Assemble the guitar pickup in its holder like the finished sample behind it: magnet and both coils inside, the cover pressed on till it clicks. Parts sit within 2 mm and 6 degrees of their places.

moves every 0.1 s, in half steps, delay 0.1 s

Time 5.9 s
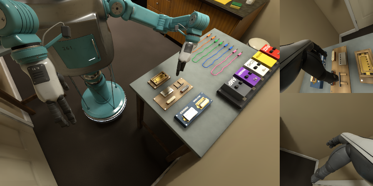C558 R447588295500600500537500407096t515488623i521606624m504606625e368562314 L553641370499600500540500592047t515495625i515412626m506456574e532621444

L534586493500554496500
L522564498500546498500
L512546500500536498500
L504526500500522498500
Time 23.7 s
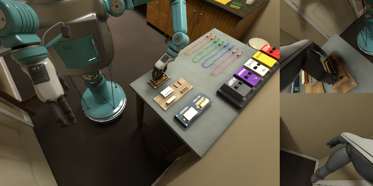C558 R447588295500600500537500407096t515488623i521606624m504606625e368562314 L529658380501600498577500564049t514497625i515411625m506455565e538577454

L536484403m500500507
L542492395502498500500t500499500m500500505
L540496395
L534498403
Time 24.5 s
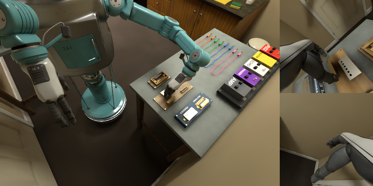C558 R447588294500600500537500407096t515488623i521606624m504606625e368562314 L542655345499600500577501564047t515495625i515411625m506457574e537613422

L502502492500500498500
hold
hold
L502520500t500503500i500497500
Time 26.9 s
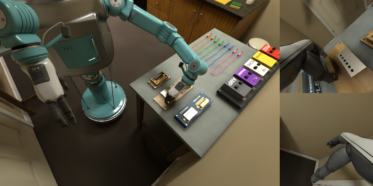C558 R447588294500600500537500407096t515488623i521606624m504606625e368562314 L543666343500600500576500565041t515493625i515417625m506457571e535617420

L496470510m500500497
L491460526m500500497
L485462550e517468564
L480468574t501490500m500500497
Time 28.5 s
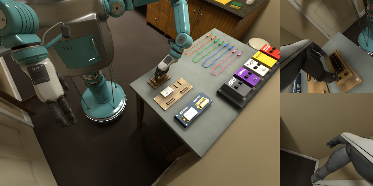C558 R447588294500600500537500407096t515488623i521606624m504606625e368562314 L531659380500600500576500565041t515492624i515417625m506456563e539575452

L498502500
L496504498502502502500
L496506498502502504500
L500508498
L500510500
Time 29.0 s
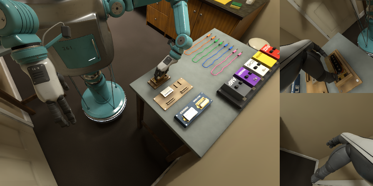C558 R447588294500600500537500407096t515488623i521606624m504606625e368562314 L530660379498600501577501564041t515492624i515417625m506456563e539577452

L500510500
L500512500
L500512500
L500510500
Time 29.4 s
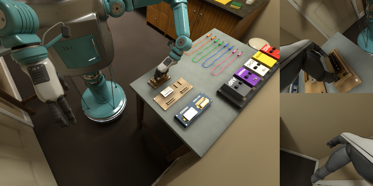C558 R447588295500600500537500407096t515488623i521606624m504606625e368562314 L530662379498600501577501564041t515492624i515417625m506456563e539579452

L500508500
hold
hold
hold
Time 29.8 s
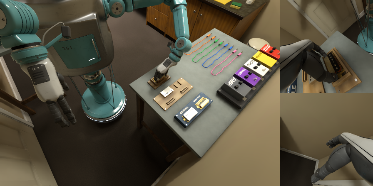C558 R447588295500600500537500407096t515488623i521606624m504606625e368562314 L530664379498600501577501564042t515492624i515417625m506456563e539580452

Lt500495500i500505500
Lt500501500i500501500
Li500499500
Lt500502500i500498500
Lt500502500i500498500
Lt500503500i500497500
hold
Li500498500m500500501
L500492500
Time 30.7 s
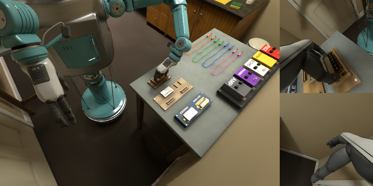C558 R447588295500600500537500407096t515488623i521606624m504606625e368562314 L530664379498600501577501564048t515497624i515412625m506456563e539580452

L500478500
L504466490t500499500i500499500m500501504
L509462474m500500506
L517470450m500501507
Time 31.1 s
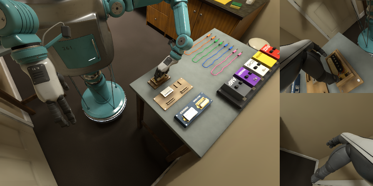C558 R447588295500600500537500407096t515488623i521606624m504606625e368562314 L531658377498600501577501564048t515496624i515412625m506456567e539579452

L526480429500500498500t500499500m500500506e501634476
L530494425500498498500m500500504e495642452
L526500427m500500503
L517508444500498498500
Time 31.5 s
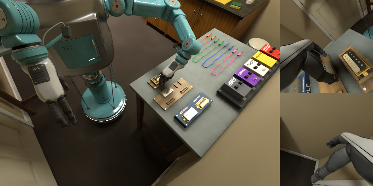C558 R447588295500600500537500407096t515488623i521606624m504606625e368562314 L536655364499600501576501564047t515496624i515411625m506457573e539600447

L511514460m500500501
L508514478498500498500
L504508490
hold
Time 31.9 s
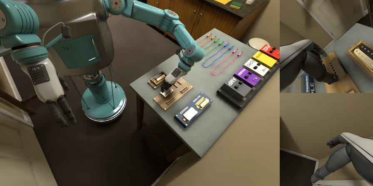C558 R447588294500600500537500407096t515488623i521606624m504606625e368562314 L538658357499600500576500565047t515496624i515411625m506457574e538610437

hold
hold
L518504504t500503500i500496500
L538510505
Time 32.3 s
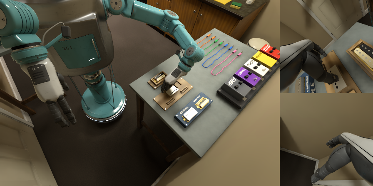C558 R447588295500600500537500407096t515488623i521606624m504606625e368562314 L540658357500600500576500565048t515496624i515411625m506457574e538610437

L540520501i500497500
L528528499
L516532500
L506530500
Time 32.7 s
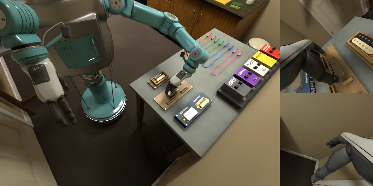C558 R447588294500600500537500407096t515488623i521606624m504606625e368562314 L546663357499600500576501565051t515498624i515408625m506457574e537613434

L502526498
L500520500
L500512500
hold
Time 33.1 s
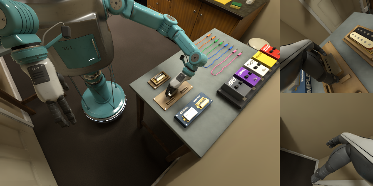C558 R447588294500600500537500407096t515488623i521606624m504606625e368562314 L546667357500600500576500565052t515498624i515408625m506457574e536614433

hold
hold
Lt500494500i500506500
hold
Li500506500
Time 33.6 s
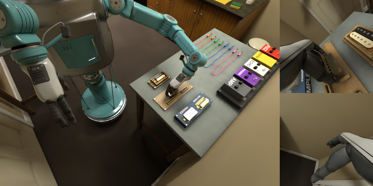C558 R447588295500600500537500407096t515488623i521606624m504606625e368562314 L546667357500600500576500565048t515497624i515412625m506457574e536614433

Lt500494500i500505500
Lt500496500i500504500
Lt500491500i500508500m500500498
Lt500485500i501513500m500500497
Lt500484500i501513500m500500497
L498496500t500483500i501514500m500500497
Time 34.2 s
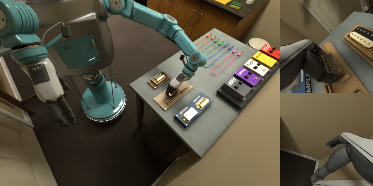C558 R447588295500600500537500407096t515488623i521606624m504606625e368562314 L546667357500600500576500565045t515495624i515415625m506457572e536614433

L498482500t501484500i501514499m500500497
L500474500500490500500i501515499m500500497
L500476502500474500500t501488500i501513499m500500497
L498476506500452500500t501489499i501510499m500500497
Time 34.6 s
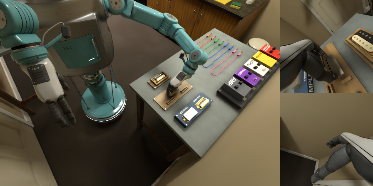C558 R447588294500600500537500407096t515488623i521606624m504606625e368562314 L546663357500600500570500571038t515491625i515419625m506456568e537612436

L494474510500434500500t500492500i500507500m500500497
L492472514500426500500t501494500i500504500m500500497e512400576
L488474518500424500500t501495500i500503500m500499498
L484478518498428500500t501496500i500503500m500499501
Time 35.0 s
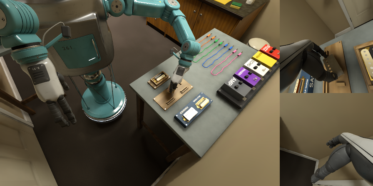C558 R447588295500600500537500407096t515488623i521606624m504606625e368562314 L545658360501600501527499596039t515491625i515419626m506456565e539593450

L482484516498438500500t500497500i500502500m500500503
L484488516498444502500m500501504e494416500
L484490518498444502500e492458508
L486490518498442502500t500496500i500504500e492490518
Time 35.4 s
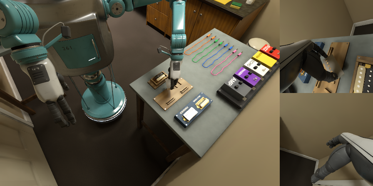C558 R447588294500600500537500407096t515488623i521606624m504606625e368562314 L541655364500600501485499599039t515491625i515418626m506457568e538574452

L486490518498440500500t500494500i500505500e494506518
L484494520500432500500m500499499
L485494524500426500500
L483494526498422500500t500495500
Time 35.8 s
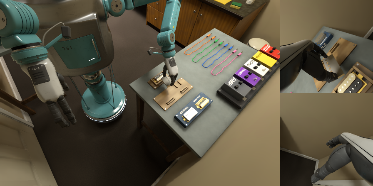C558 R447588294500600500537500407096t515488623i521606624m504606625e368562314 L538654369500600501442500581039t515491625i515418626m506456568e538576455

L481496526498422500500i500504500
L481498526500422500500
L481500528502422500500
L481504528502422500500i501505499
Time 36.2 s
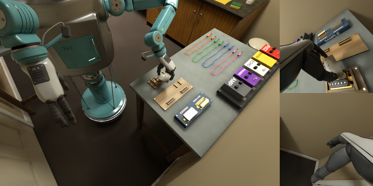C558 R447588294500600500537500407096t515488623i521606624m504606625e368562314 L534653374500600499408500538039t515491625i515418626m506456568e540589450

L481506526502426500500t500491499i501509499m500500499
L484506520502440500500t500489499i501510499m500500497e497568458
L488506514502456500500t500491499i500508499
L490508510502464502500t501494500i501505500e501514468
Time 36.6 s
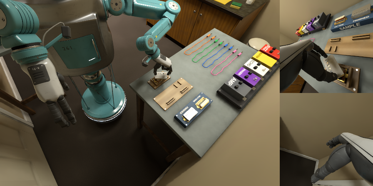C558 R447588294500600500537500407096t515488623i521606624m504606625e368562314 L531654379501600500400501495039t514491624i515419625m506456565e539604442

L490508510500466502500t501495500i500504500e509480466
L492506510500466500500t501497500i500502500m500500502e513458460
L496506508500464500500i500502500m500500503e513458464
L498504506500462502500t500498500m500500504e507466462
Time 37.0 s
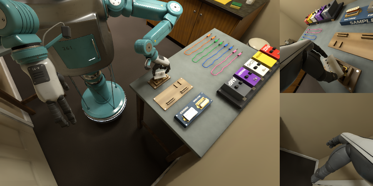C558 R447588294500600500537500407096t515488623i521606624m504606625e368562314 L529655381500600500403500474039t515491625i515418625m506456566e541600437

L498504506502460502500i500501500m500501503e505474464
L496506506502460500500m500501503e503480466
L496508504500458500500
L498506502500464500500t501497500i500503500e499494476
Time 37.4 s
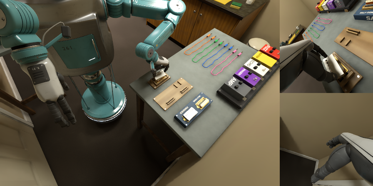C558 R447588295500600500537500407096t515488623i521606624m504606625e368562314 L529657382500600500417500444039t514491624i515418625m506457570e542594428

L500504500500480500500t501496500
L502500500500494500500m500499499
L500500500
Lt500497500
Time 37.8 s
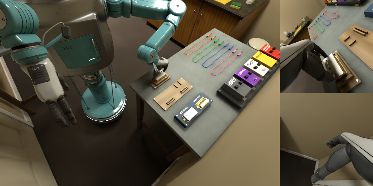C558 R447588295500600500537500407096t515488623i521606624m504606625e368562314 L529657382500600500423500437039t515491625i515418625m506456570e542593427

Li500502500
L500498502496498502500m500500501
L502496502492498502500
L506496504488496504500i500503500
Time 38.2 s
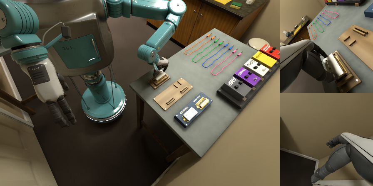C558 R447588294500600500537500407096t515488623i521606624m504606625e368562314 L529657382499600497423497436039t515491625i515418625m506456570e542593428

L508496506486496504500
L506498506488496504500
L504500504492498502500m500500499
L504500502496498502500
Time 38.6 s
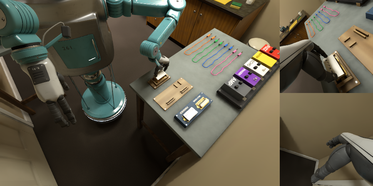C558 R447588295500600500537500407096t515488623i521606624m504606625e368562314 L530656383497599489425490435039t515491625i515418625m506456570e542591434

hold
hold
Lm500500501
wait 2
L498502502
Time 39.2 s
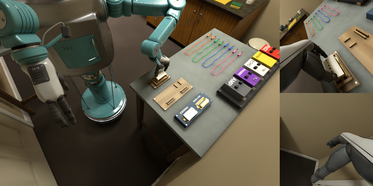C558 R447588294500600500537500407096t515488623i521606624m504606625e368562314 L530656383496599488425489434039t515491625i515418625m506456570e542591435

L496504504
L496506504
hold
L500504500
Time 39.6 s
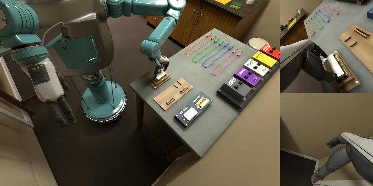C558 R447588295500600500537500407096t515488623i521606624m504606625e368562314 L530657383496599488425489434039t515491625i515418625m506456570e542591435

L502504498
L502504496
L502502496
L502500496
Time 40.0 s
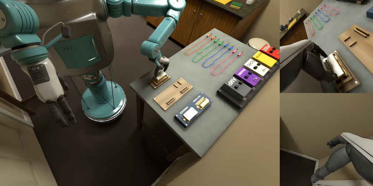C558 R447588295500600500537500407096t515488623i521606624m504606625e368562314 L530658383496599488425489434039t515491625i515418625m506456570e542592434

hold
hold
hold
L500502502
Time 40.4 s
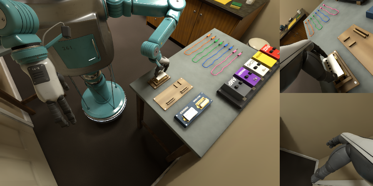C558 R447588294500600500537500407096t515488623i521606624m504606625e368562314 L530658383496599488425489434039t515491625i515418625m506456570e542592434

L498504504
L496506504
L496508502
L498510502
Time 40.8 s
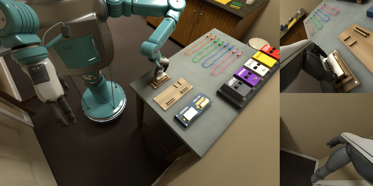C558 R447588295500600500537500407096t515488623i521606624m504606625e368562314 L529659383496599488425489434039t515491625i515418625m506456570e542592434

L500510502
L500508500t499498500i500502500
L500506500
L500506498
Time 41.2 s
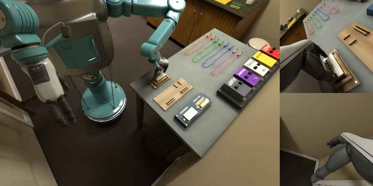C558 R447588295500600500537500407096t515488623i521606624m504606625e368562314 L530661383496599488425489434039t515491625i515418625m506456570e542593434

L502504498t500496500i501503500
L502504498t500495500i501504500m500500499
L500500500
Lm500500498
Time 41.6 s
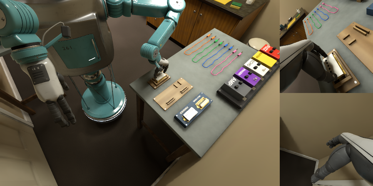C558 R447588295500600500537500407096t515488623i521606624m504606625e368562314 L530661383496599488425489434039t514491625i516418626m506456570e542593434

Lt501496500i500504500
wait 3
Li500503500
L502500500
L504498498500498500500t500497500m500500501
Lt501497500
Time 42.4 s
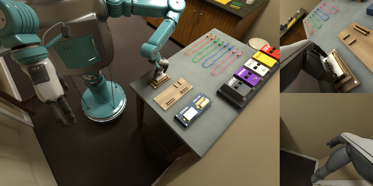C558 R447588295500600500537500407096t515488623i521606624m504606625e368562314 L530661383496599488425489434039t515491625i515418626m506456568e542593434

L502500498
L500504500t501496500
L500506502
hold
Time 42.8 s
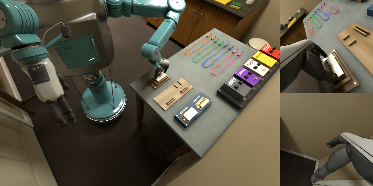C558 R447588295500600500537500407096t515488623i521606624m504606625e368562314 L530661383496599488426489434039t515491625i515418626m506456569e542593434

L500504500
hold
hold
hold
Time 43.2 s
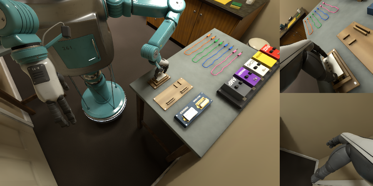C558 R447588295500600500537500407096t515488623i521606624m504606625e368562314 L530662383496599488426489434039t515491625i515418626m506456569e542593434

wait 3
Lt500497500
hold
hold
Li500502500
Lt500501500i500497500m500501502
Lt500506500i500492500m500501504
Lt500508500i500490500m500500505
Lt501508500
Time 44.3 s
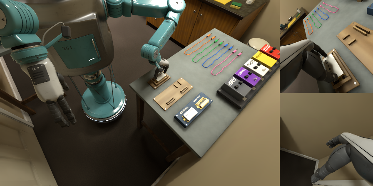C558 R447588295500600500537500407096t515488623i521606624m504606625e368562314 L530662383496599488426489434044t515494625i515413626m506457572e542593434

Lt501506500
L498496498502500498500t500502500
L498490498508500498500
L498486494512500496500t500498500
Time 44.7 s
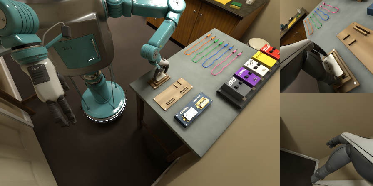C558 R447588295500600500537500407096t515488623i521606624m504606625e368562314 L530661383497600490426491433053t515500625i515408626m506456574e542593432

L498486488516500496500
L496490484516500496500
hold
hold
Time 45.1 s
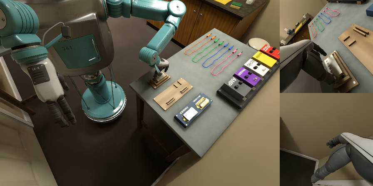C558 R447588294500600500537500407096t515488623i521606624m504606625e368562314 L529659381500600500426500433052t515498625i515408626m506456574e542595425

hold
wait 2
Lt500496500i500504500
Lt500491500i500509500
Lt500489500i500511500
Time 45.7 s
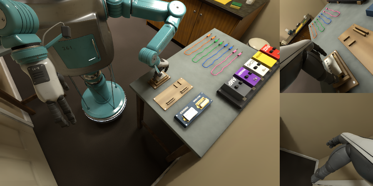C558 R447588295500600500537500407096t515488623i521606624m504606625e368562314 L529659381500600500426500433046t515495625i515412626m506456574e542595425

Lt500490500i500511500
Lt500490500i500510500
Li500505500
Lt500498500i500504500
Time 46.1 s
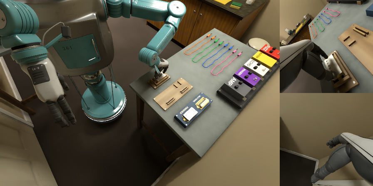C558 R447588295500600500537500407096t515488623i521606624m504606625e368562314 L529659381500600500426500433028t515483625i515424626m506456574e542595425

Lt500498500
Lt500499499i500505499m500500499
Lt500499500i500501500m500501500
L500502500t500499500m500501500
L500506500m500500501
L500510500
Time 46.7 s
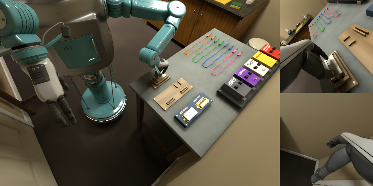C558 R447588294500600500537500407096t515488623i521606624m504606625e368562314 L529659381500600500426500433025t515481624i515426626m506457574e542595425

L500512500m500499500
L500510500
L500514500
L500518500
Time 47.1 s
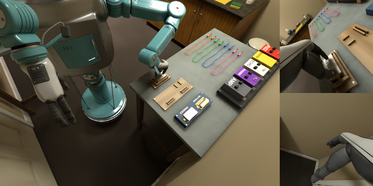C558 R447588295500600500537500407096t515488623i521606624m504606625e368562314 L530660381500600500426500433025t515481625i515426626m506456574e542595425

L500520500
L500522500
hold
hold
L500504500t501505500i500494500
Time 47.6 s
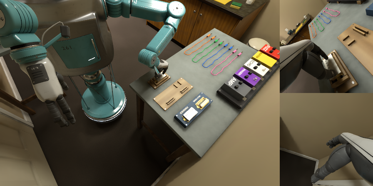C558 R447588295500600500537500407096t515488623i521606624m504606625e368562314 L530661381501600499426500433025t515481624i515426625m506456574e542595425

L498486502502504502500t501512500i500487500
L496460504500516500500t500516499i500483499e504474512
L490438510500528500500t500510500i500490500e506452520
L484426518500534500500t500504500i500498500e505438526
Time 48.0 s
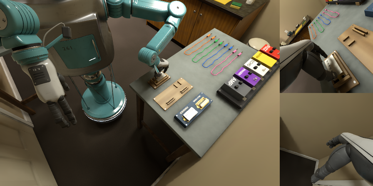C558 R447588294500600500537500407096t515488623i521606624m504606625e368562314 L529655381500600500421500439044t515493624i515412625m506456574e542591427

L481424524500534500500t500499500e503434534
L480434522500534500500t500499500e499448532
L486448514502532502500e499468532
L496470504502522502500e496488518
